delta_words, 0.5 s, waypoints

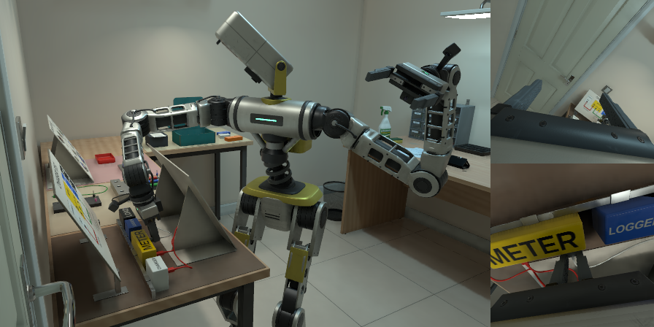R -267 538 1025, 19 98 11, -48 -1 88, 16. L 315 67 801, -80 10 -59, -58 -40 71, 110. Base. Camera 581, 0 28 96, 100 -2 0

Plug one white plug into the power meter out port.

R left 6 near 3 tipleft 1 close 16 L left 1 near 1 tipaway 0 B500500500
